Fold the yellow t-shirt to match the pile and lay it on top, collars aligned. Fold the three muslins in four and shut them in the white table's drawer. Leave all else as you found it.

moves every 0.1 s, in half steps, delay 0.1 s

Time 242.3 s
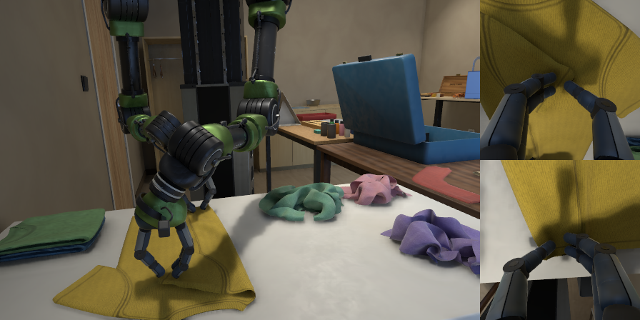C514 R464585450499600500402500479012t500485646i512514647m488514647e403528520 L460584374500600501402500479012t500515646i512486647m488486647e510525457

L480500499
hold
hold
hold
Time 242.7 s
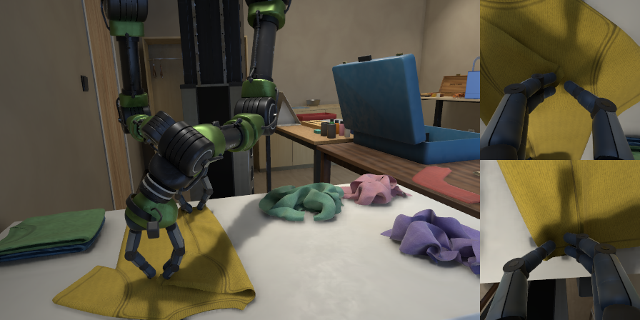C514 R462585449499600500402500479012t500485646i512514647m488514647e404528521 L457585373500600500402500479012t500515646i512486647m488486647e509524456

R508500502 L499490502
R516500504 L497482501
R523500507 L496474500
R527500509 L496472500
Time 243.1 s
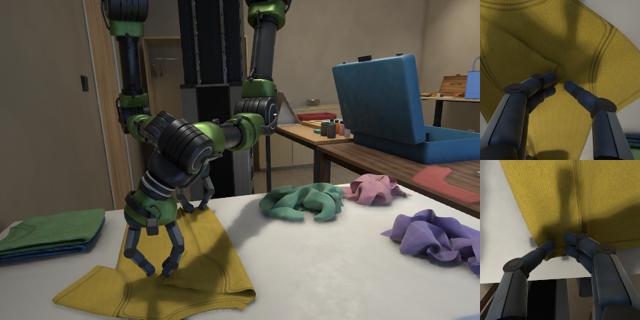C514 R464585449499600500402499479012t500485646i512514647m488514647e404528520 L457583373500600500402500479012t500515646i512486647m488486647e509524456

R529500508 L496470500
R529500508 L495468502
R529500508 L495468502
R528500507 L493468501
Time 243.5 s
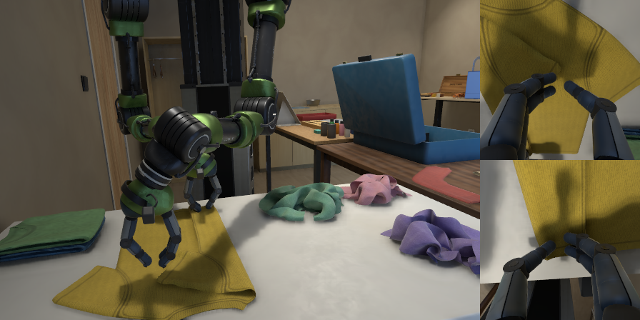C514 R469585451499600500402499479012t500485646i512514647m488514647e403528518 L456578373500600500402500479012t500515646i512486647m488486647e508524455

R526500506 L496472500
R523500507 L496476500
R515500505 L497484501
hold
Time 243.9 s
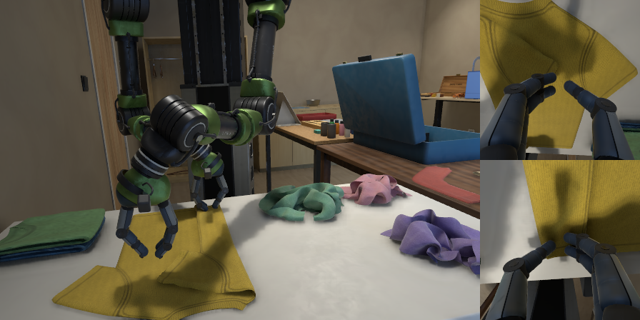C514 R473585452499600500402499479012t500485646i512514647m488514647e404528516 L455573372500600500402500479012t500515646i512486647m488486647e508524455

hold
R501498503
hold
R501496503 L497498501t500504500i500496500m500496500
R501476503 L485494499500504500500t500511500i500489500m500488500
R499456502 L471490496498506499500m500489500
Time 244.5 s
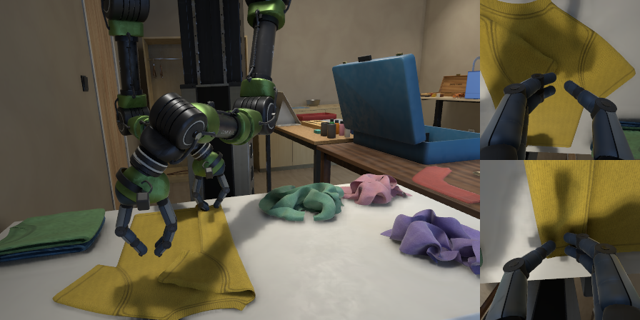C514 R474585452499600500402499479012t500485646i512514647m488514647e404529516 L455572373500600500402500479013t500516646i512485647m488486647e508523455

R494450499 L459490493498508499500t500507500
R481458497 L454494490500510500500
R456468493 L449498490500512500500
R432474488 L446500491500514500500
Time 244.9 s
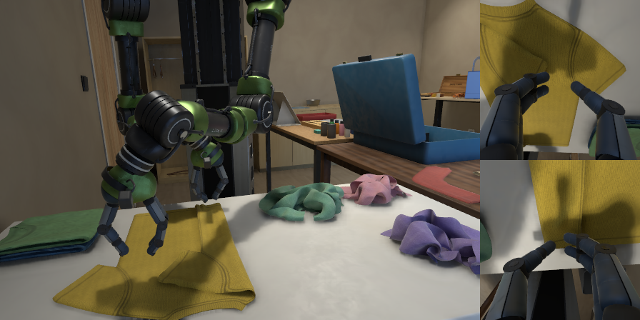C514 R473577452499600500402500479012t500485646i512514647m488514647e404528516 L448571371500600500401500484033t500526646i512476647m488475647e504522451

R410480483 L446500491499514502500
R399486482 L446502491499516502500
R399492482 L449502490499516502500
R405498483 L451504491500516500500
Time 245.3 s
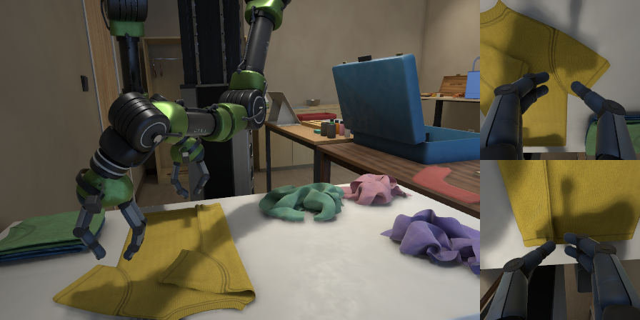C514 R458573449500600500402500479012t500485646i512514647m488514647e404528522 L439572369500600500400500492034t500526646i512475647m488475647e499518446

R412504482 L454508492500516500500
R417508482 L456512493500516500500
R421512484 L458516494499516502500
R427514485 L463516493499516502500
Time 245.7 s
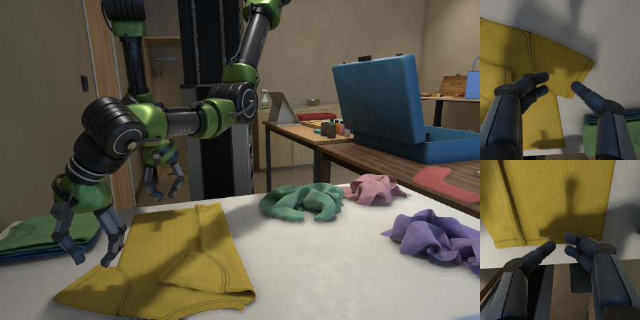C514 R442574445500600500402500479012t500485646i512514647m488514647e409527526 L430573367500600500400500503034t500526646i512475647m488475647e493513440

R433518486 L468518493499514502500
R441518488 L473516495500512500500
R461512493 L483510498500508500500
hold
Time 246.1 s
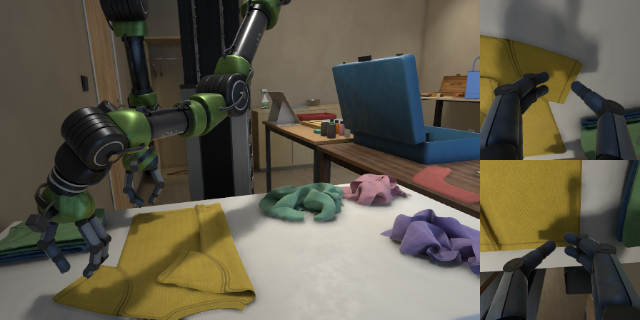C514 R429577443500600500402500479012t500485646i512514647m488514647e413527525 L423577366500600500401500512034t500526646i512475647m488475647e488508435

hold
hold
hold
hold
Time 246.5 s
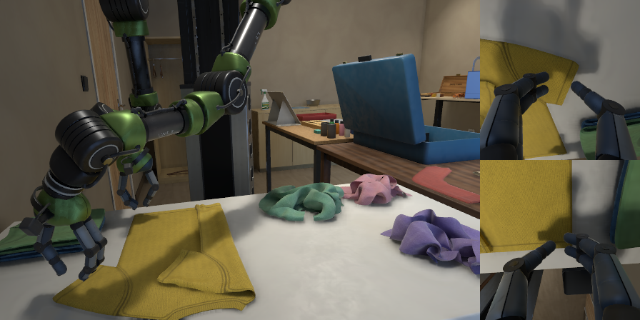C514 R427577442500600500402500479012t500485646i512514647m488514647e413527524 L422577366500600500401500513034t500526646i512475647m488475647e487507434

hold
R499510502t500494500i500506500m500506500 L499508502t500498500i500502500m500502500
R495520504 L498518504t500494499i500505499m500505499
R495526506 L498524504t500498499i500502499m500502499
R495526506 L496524503t500494498i500505499m500505499
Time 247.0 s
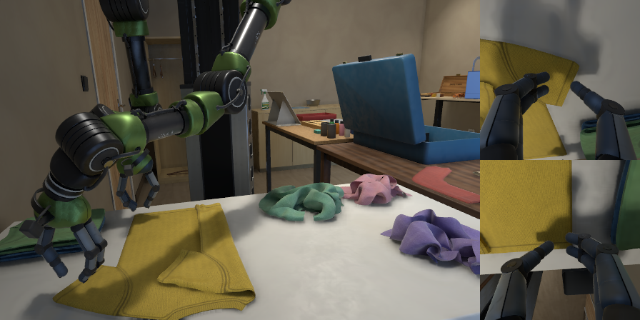C514 R426579442499600501402499479020t500481646i512518647m488518647e414527525 L422579366500600500401500513030t500524645i512477647m488477647e487507434

R495526504 L496524503t500501500i500500501m500500501
R497524505 L498524504i500499501m500500501
R498516504 L501516503
Lt500501501
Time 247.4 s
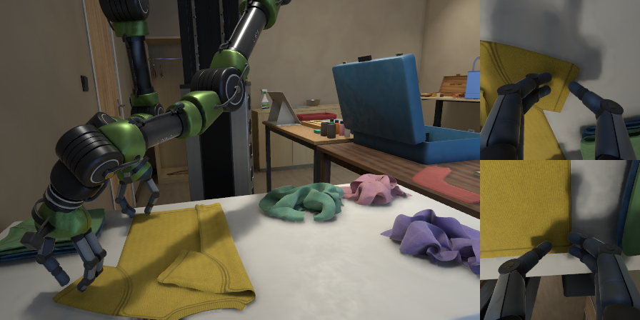C514 R425584443499600501402500479024t500479646i512520647m488520647e414527525 L421584366500600500401500513026t500522645i512479647m488478647e486505432

hold
hold
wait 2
R502500501 L501500503
R502502501 L501504503
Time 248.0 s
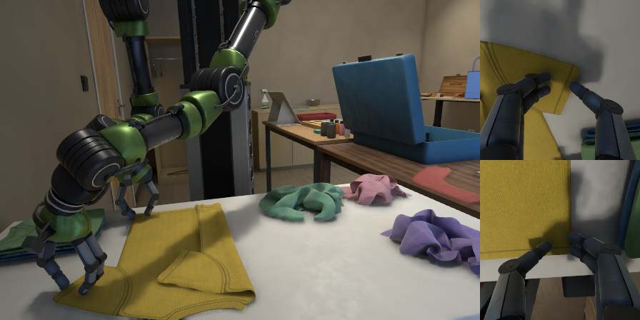C514 R425585443499600500402499479024t500479646i512520647m488520647e414527525 L421585366500600500401500513028t500523646i512478647m488478647e486505432

R502504501 L502504501
R501504503 L502504501
R501504503 L502504501
R501504503 L501504503
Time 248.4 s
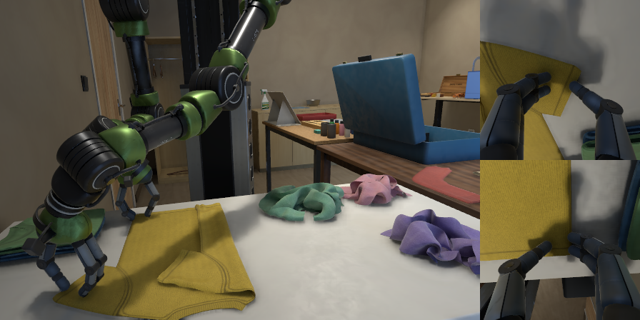C514 R425586443499600500402499479024t500479646i512520647m488520647e414527525 L421586366500600500401500513028t500523646i512478647m488478647e485504432

L501504503
hold
hold
Rt500504500i500496500m500496500 L504504502t500496500i500505500m500505500
R505502503t500505500i500495500m500495500 L508504502t500495500m500506500
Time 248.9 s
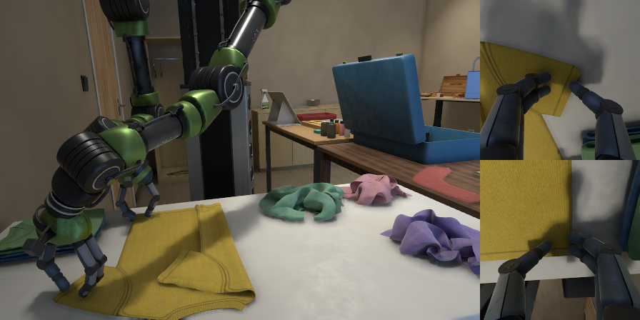C514 R425586443499600500402500479023t500479645i512520647m488520647e414527525 L421586366500600500401500513027t500522645i512478647m488478647e485504432

R510502503t500505500i500495500m500495500 L513504502t500495500i500505500
R512502504t500505500i500495500m500495500 L515504501t500495500i500505500m500506500
R513502505t500504500i500495500m500495500 L517504502t500495500i500505500m500505500
R513502505t500504500i500495500m500495500 L518504500t500495500i500505500m500505500
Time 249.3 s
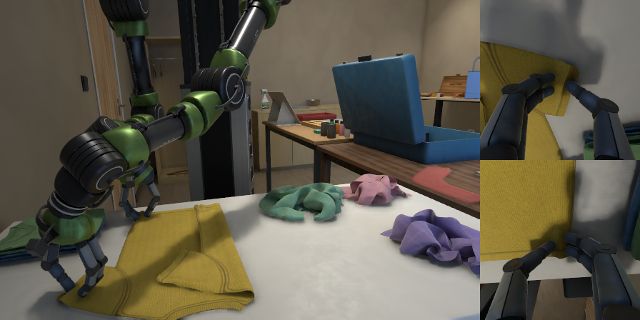C514 R426586443499600500402500479011t500486645i512514647m488514647e414527526 L423586365500600500401500513014t500516645i512485646m488486647e486505432

R513502505t500504501i500494500m500495500 L517504502t500496500i500505500m500505500
R510504503t500504501i500494500m500495500 L514504503t500496500i500504500m500505500
Rt500504501i500494500m500495500 Lt500496500i500504500m500505500
R504502502t500504501i500494500m500495500 Lt500496500i500504500m500505500
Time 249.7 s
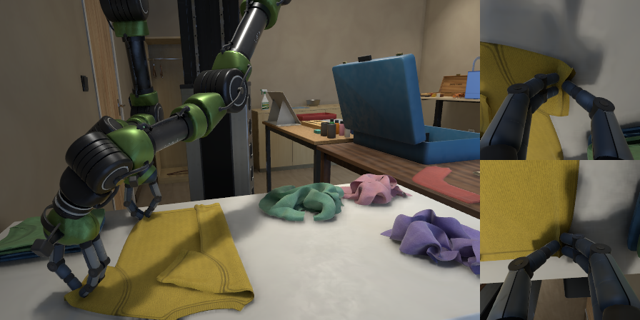C514 R428586444499600500402499479000t500492645i512508647m488508647e413527526 L425586365500600500401500513003t500511645i512491646m488492646e488506433

Rt500505500i500494500m500494500 Lt500496500i500504500m500505500
Rt500500499i500493499m500493499 L503506504t500496500i500505500m500505500
Rt500506497i500493497m500494497 Lt500495500i500505500m500506500
Rt500516492i500487493m500488493 L503506504t500501500i500505500
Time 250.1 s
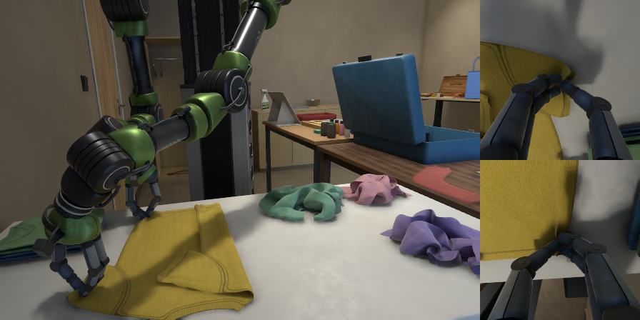C514 R428586444499600500402499479000t500492646i512505648m488505648e413527526 L425586365500600500401500513000t500509646i512494647m488495647e488506433

Rt500525487i500481490m500482490 L503506504t500494498i500505498m500506498
R502502501t500526485i500479489m500480490 L503506504t500484492i500512494m500513493
Rm500480490 L501504503t500476487i500518490m500519489
Lt500474485i500519489m500521488
Lm500520489
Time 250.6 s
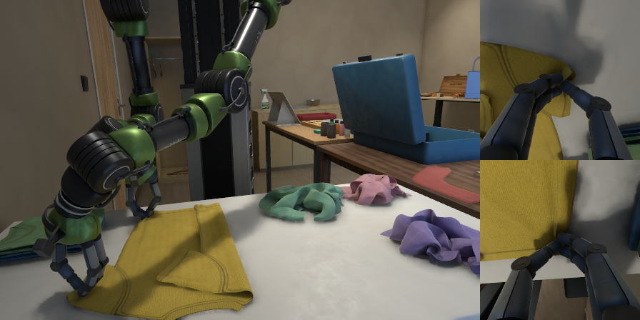C514 R428586444499600500402499479000t500494645i512505647m488504647e413527526 L425586365500600500401500513000t500508646i512496647m488497647e488506433

hold
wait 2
R501496503498500504500 L507486504498498504500
R504490502497500510500 L513470505497494505500
R507484504495500513500 L520454506498492508500
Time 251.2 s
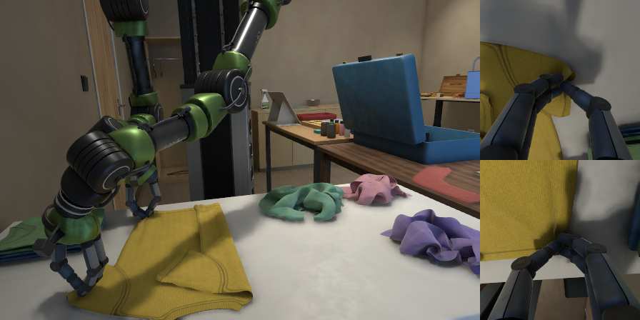C514 R428586444499600500402499479000t500494645i512505647m488504647e413527526 L425585365499600500401499513000t500508645i512497646m488497647e488507433

R509482505496500516500 L523448507497490510500
R509482505495498518500 L528448507499488511500
R509482505495498518500 L531450509499488511500
R512484504495500518500 L536454509500488513500
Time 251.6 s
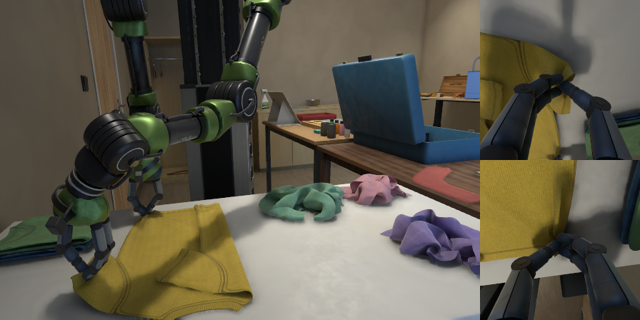C514 R429583444490599498403489479000t500495645i512505647m488504647e411527528 L429577366494600498400494507000t500508645i512497646m488497647e494513440

R512486504495502518500 L540458509500490513500
R514486503495502518500 L545460509501490516500
R516486504495502518500 L548462511501490516500
R518488505495502518500 L552464513502490514500
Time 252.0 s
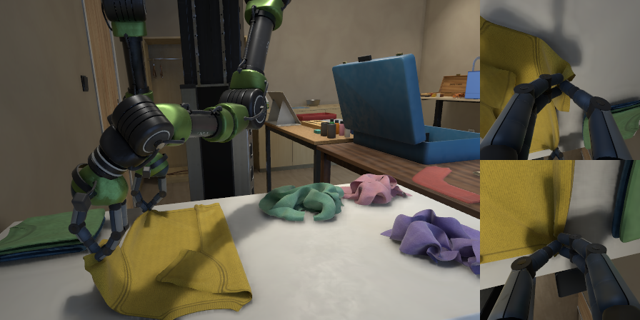C514 R431580444478598495405478479000t500495645i512505647m488504647e407527528 L435569367485599497401485500000t500508645i512497646m488498647e501519446

R520490506495502518500 L554468512502490514500
R520492506495502515500 L556472513502490514500
R520494506495502513500 L556478513502492514500
R520496506495502513500 L554482512503494513500
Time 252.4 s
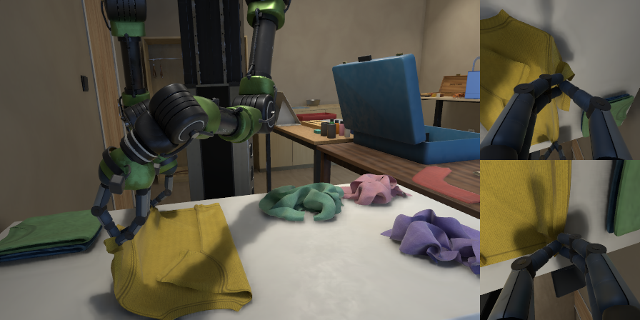C514 R434578445468594493407467481000t500495645i512505647m488504647e404527526 L445563369476597497403476494000t500508645i512497646m488498647e508523452

R518496505496502512500 L548486511501494512500
R512498504 L532492507
hold
L504498502
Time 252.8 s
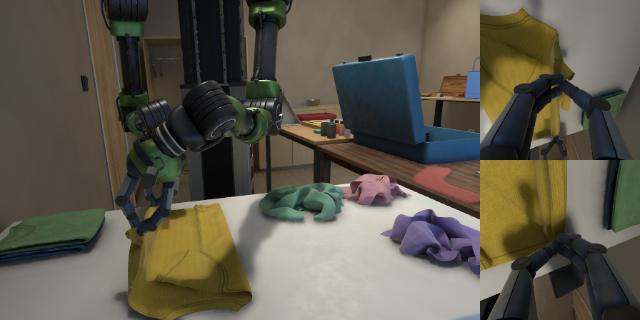C514 R437578446461592491410460483000t500495645i512505647m488504647e402527524 L453560371469595496405469490000t500508645i512497646m488498647e512525457

hold
hold
hold
R501498503499500502500
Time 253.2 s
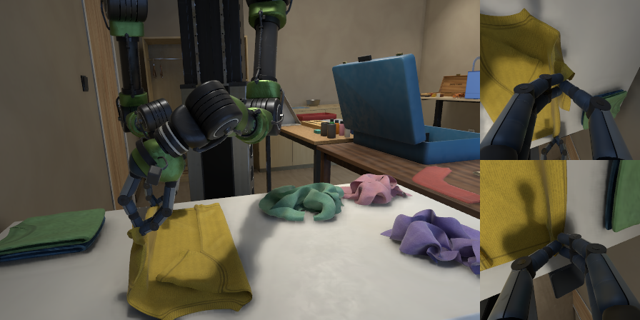C514 R437578446461592491410460483000t500495645i512505647m488504647e402527524 L454560371469595496405469490000t500508645i512497646m488498647e513525457

hold
hold
L503500504
R505500503500502504500 L517502506502498505500
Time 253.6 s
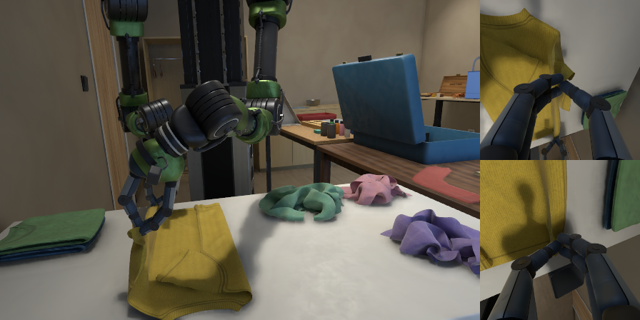C514 R437578446460591491410459483000t500495645i512505647m488504647e402527524 L454560371469595496405469490000t500508645i512497646m488498647e513525457

R510500503498502508500 L536504509502496510500
R515500505496502512500 L548508511502494514500
R517500506495502515500 L554512512501494516500
R517500506495504515500 L558518514503494517500
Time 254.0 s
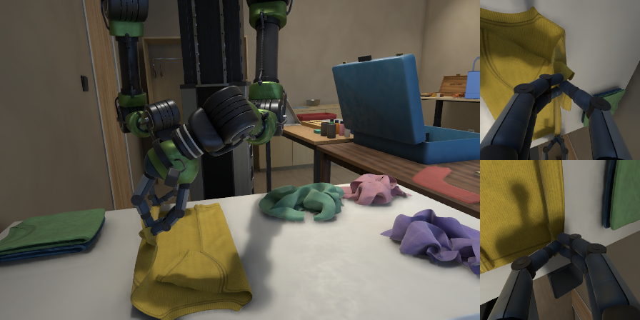C514 R438578446456589490412455485000t500495645i512505647m488504647e402527522 L459561372464593496408463487000t500508645i512497646m488498647e515526460

R518500505496504516500 L558520514502496519500
R520500506495504518500 L556524513503496520500
R521502506495502518500 L556528513503494521500
R521504506494502520500 L554532512501494521500
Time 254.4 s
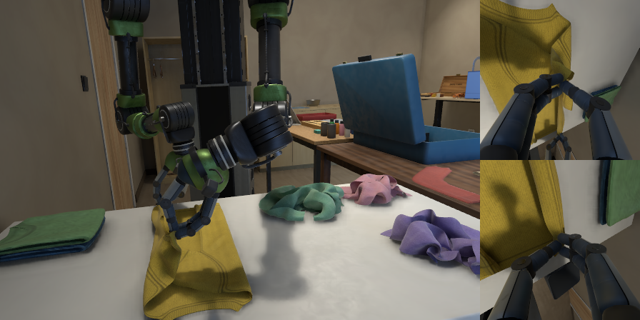C514 R441578447446583489417445488000t500495645i512505647m488504647e402528518 L469565375453588497413453484000t500508645i512497646m488498647e519527465

R521506506494502520500 L550536512501496521500
R521508506495502518500 L544540511500496518500
R521510506494502517500 L539542511500496518500
R520512506495502515500 L536540509501496516500
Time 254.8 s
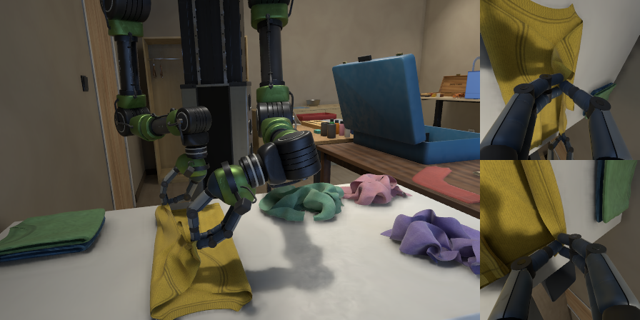C514 R445579448436576487424435491000t500495645i512505647m488504647e404529513 L478572376442581495420442481000t500507645i512497646m488498647e522528468

R517510506495502513500 L529538508500498513500
R512506504 L520524506500498509500
R505502503498500504500 L507512504
hold
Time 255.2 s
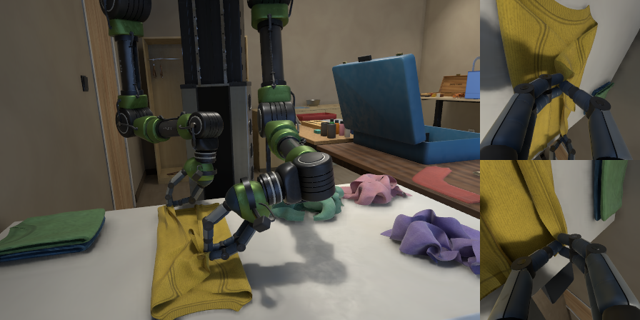C514 R448580448431571485429430494000t500495645i512505647m488504647e407529509 L483578377436576494426436480000t500507645i512497646m488498647e523528468

hold
hold
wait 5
R499502502 L501500503
Rt500520488i500484491m500486492 L501504503t500481489i500514492m500515491
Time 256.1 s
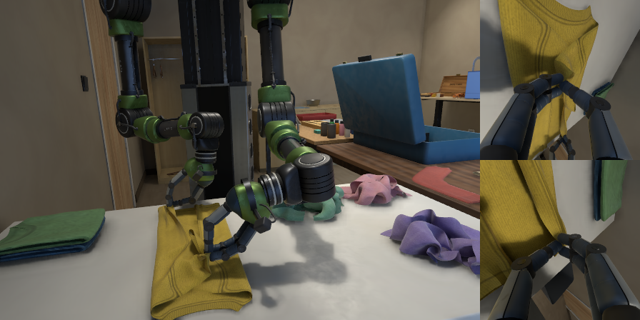C514 R448581448431571485429430494000t500495645i512505647m488504647e407529509 L483578377436577494426436480000t500507645i512497646m488498647e523528468

R501504503t500505496i500498497m500499497 L501506503t500495496i500500497m500500497
Rt500490500i500510499m500511500 L500506500t500509500i500488500m500488500
Rt500486501i500513500m500514501 L500504500t500513501i500485501m500484500
Rt500485501i500514500m500514501 Lt500515501i500484501m500484500
